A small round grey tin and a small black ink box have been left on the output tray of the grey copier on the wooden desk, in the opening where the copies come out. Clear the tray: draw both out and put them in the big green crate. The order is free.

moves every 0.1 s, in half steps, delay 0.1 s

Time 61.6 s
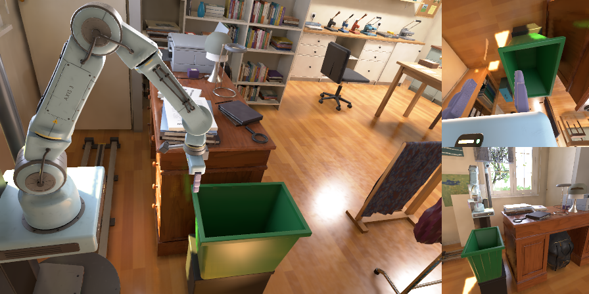C534 R498646421500600500476500597072e439540410

hold
R503496499494492501500
R508492498485480502500
R513486499473466505500
R517480499466454505500
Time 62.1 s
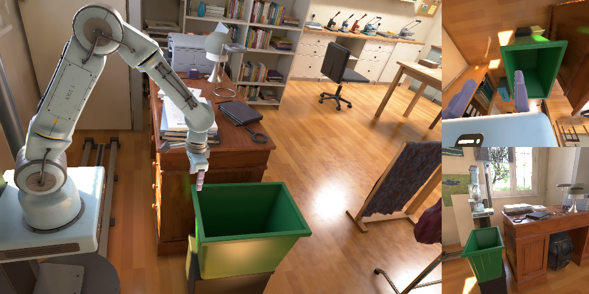C534 R499645420499599490462509592072e440541413

R520478498461450506500
R520478498459448505500
R520478498461448506500
R522474499461448506500
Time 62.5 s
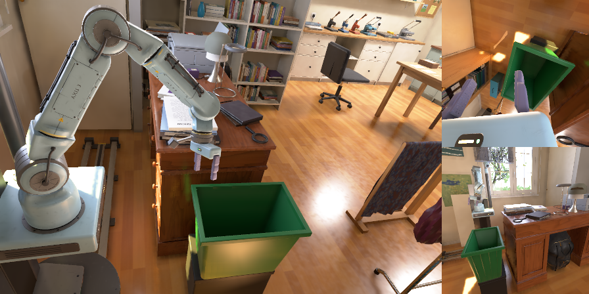C534 R503640420505592462430530564072e440543420

R524474499461448506500
R523476500459448505500
R523476500459448505500
R522474502461448506500
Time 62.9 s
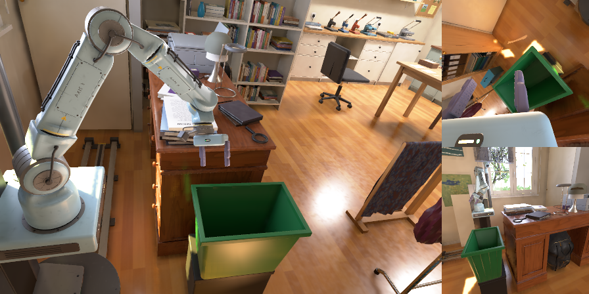C534 R509634420521578441411540521072e439545427

R525474502461448506500
R526474504461448506500
R526474504459448505500
R524474503461450506500
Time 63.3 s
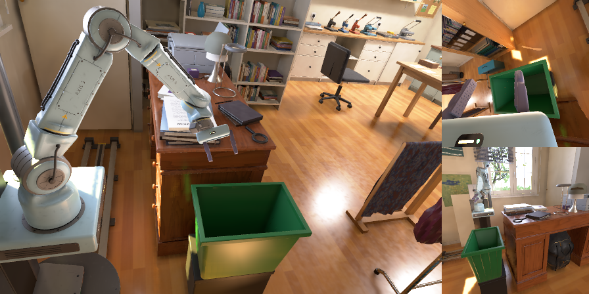C534 R514628420543560433410535473072e436545431

R525474506461448506500
R524474508461448506500
R522474509462450504500
R525476509462450504500
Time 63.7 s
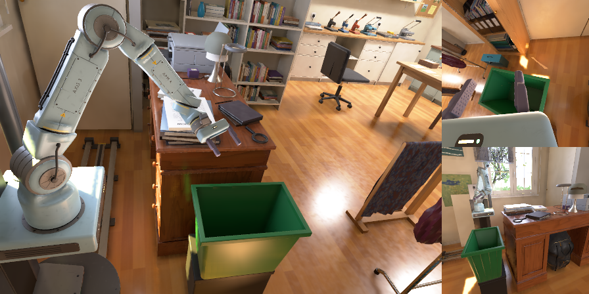C534 R519623422567543439428517433072e432544432

R521480508468456506500
R515484507476468504500
R510490504486482500500
R503496502493492500500
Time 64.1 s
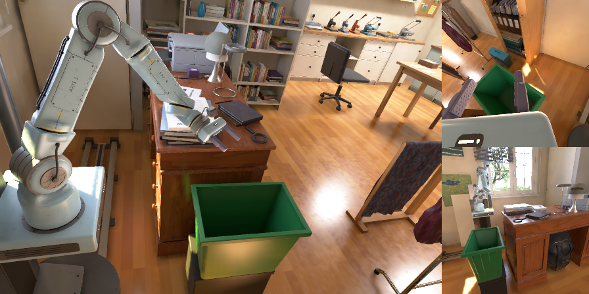C534 R523619423580534450447500415072e430543431

hold
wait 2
B500501501
B500505503
B500510505
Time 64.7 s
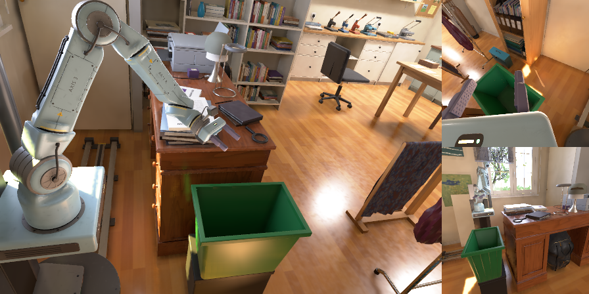C534 R523619424580534451448500415072e430543431

B500515508
B500520511
R500500500 B500525514
B501529516
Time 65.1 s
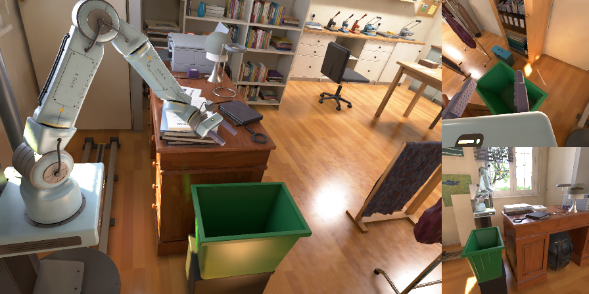C534 R520619435581534453450500413072e426543441

B502533519
B502538521
B502542524
B503546526
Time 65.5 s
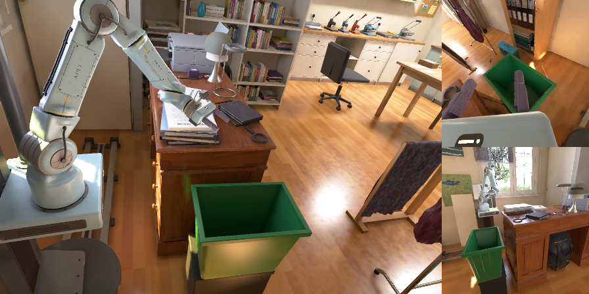C534 R514619458584534458455500411072e419543460

B505550528
B507554529
B508558531
B510561533
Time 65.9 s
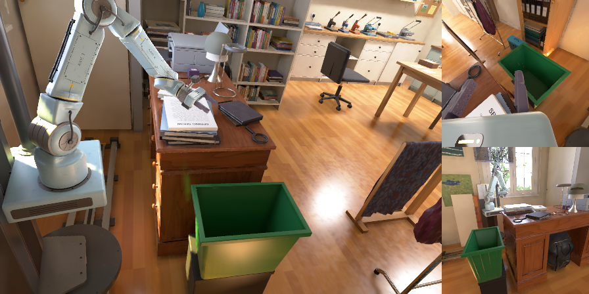C534 R504619491587534465463500407072e409543486

B512562534
B514566536
B517568537
B519568537
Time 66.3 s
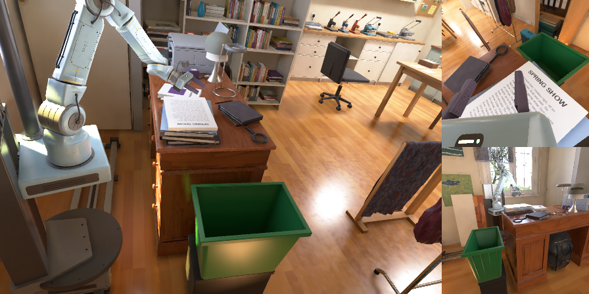C534 R489619533591534475473500404072e397543518

B521568538
B523568539
B525570539
B528569539
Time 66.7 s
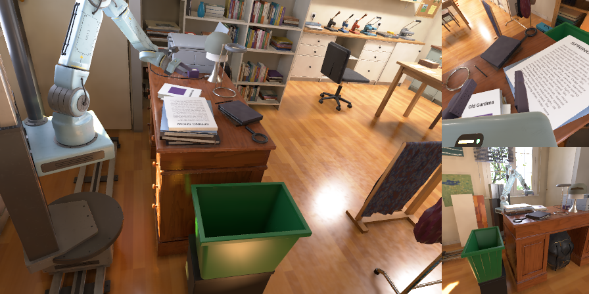C534 R473619578593534485485500401072e383543552

B531568539
B531566539
B532564538
B535562538
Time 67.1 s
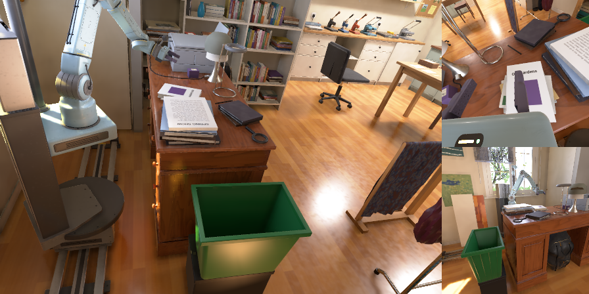C534 R454619622594534497496500400072e368543586

B535559536
B534555535
B535552534
B534548532
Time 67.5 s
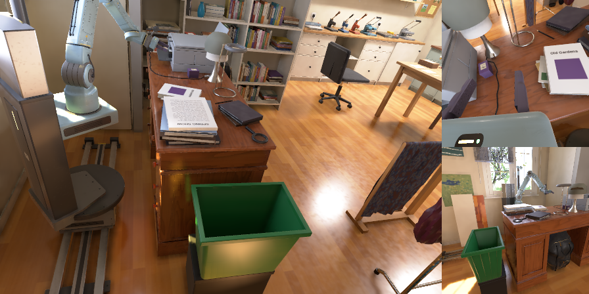C534 R435619662594534507508500400072e354543616

B534545531
B532541529
B531538527
B530534525
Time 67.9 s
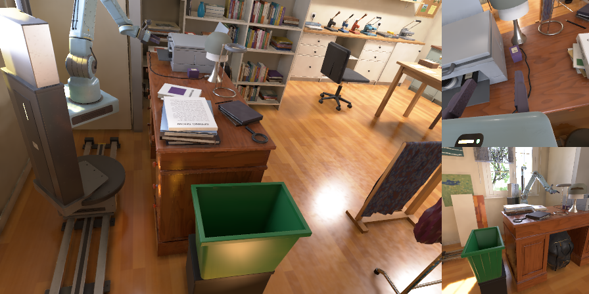C534 R419619694593534516517499401072e343543640

B528531524
B525527521
B522524518
B520520516
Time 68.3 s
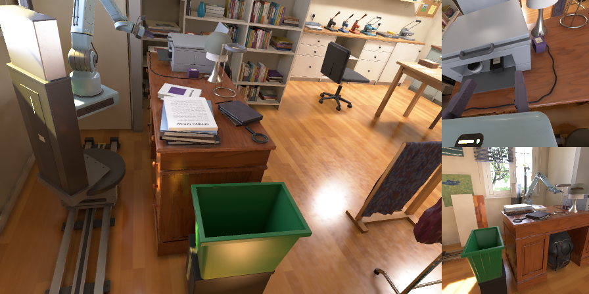C534 R406619716591534522523500403072e335543656

B517516513
B513513511
B510509508
B506506505
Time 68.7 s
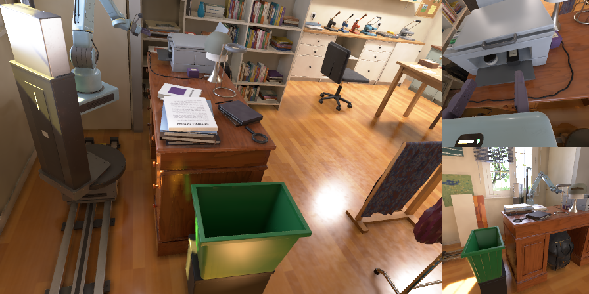C534 R399619728591534525527500404072e331543665

hold
hold
hold
hold
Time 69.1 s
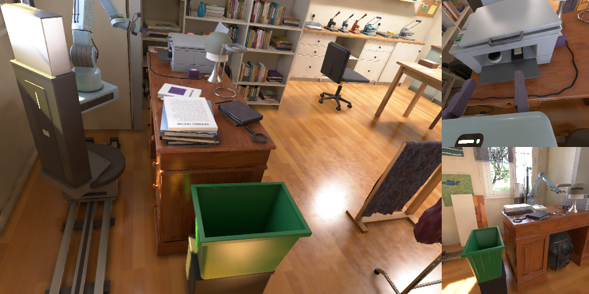C534 R398619729590534526528500404072e330543665

hold
hold
R514518500499500504500
R533536500497502509500
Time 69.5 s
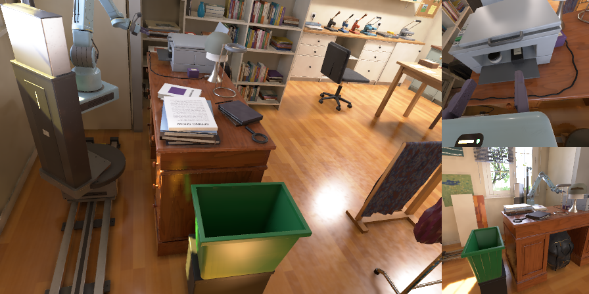C534 R399620729590535526528500404072e331543666

R549554501496502511500
R557566500497502515500
R561572499497502517500
R563572501497502515500
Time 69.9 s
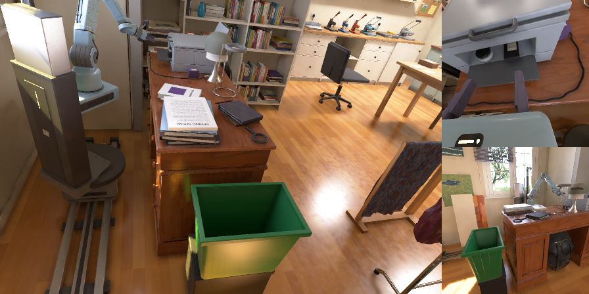C534 R411634729586545523526500403072e338549675

R564568505498502511500
R563560509499500508500
R550546509
R534528506
